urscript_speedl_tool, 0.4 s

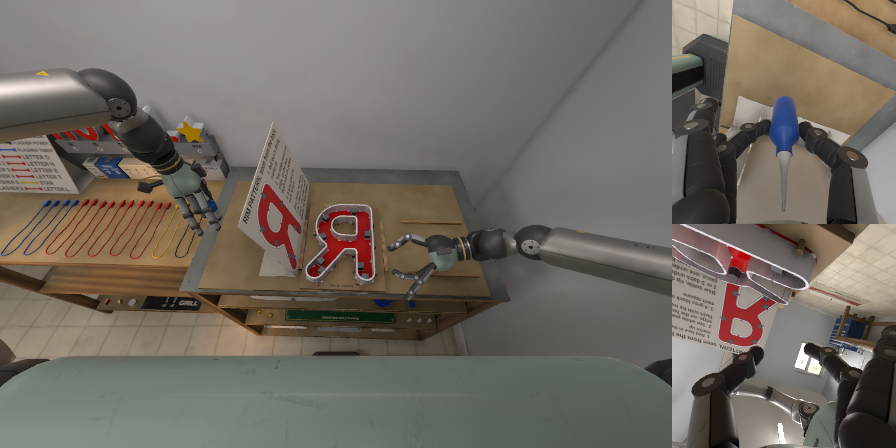R 161 560 272, -93 37 -1, 16 38 -91, 46, tips 0 -33 144, 23 103 129, 0 31 147, -23 100 132. L -354 494 404, 11 99 2, -27 1 96, 28, tips 0 25 145, 23 -80 145, 0 -21 147, -23 -78 145. Base. Head 0 55. Camera 730, 0 82 57, 100 0 0

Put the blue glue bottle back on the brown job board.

speedl(in_tool([-0.001, 0.000, 0.002, 0.00, 0.00, 0.00]), a=5) # right
rq_move(162) # right
set_thumb([0.000, 0.000, 0.000]) # right
set_index([0.000, 0.000, 0.000]) # right
set_middle([0.000, 0.000, 0.000]) # right
set_ring([0.000, 0.000, 0.000]) # right
speedl(in_tool([0.123, 0.078, 0.243, -0.01, -0.18, 0.04]), a=5) # left
rq_move(228) # left
set_thumb([0.000, 0.000, 0.000]) # left
set_index([0.000, 0.000, 0.000]) # left
set_middle([0.000, 0.000, 0.000]) # left
set_ring([0.000, 0.000, 0.000]) # left
set_base([0.000, 0.000, 0.000])
set_head([0.00, 0.00])
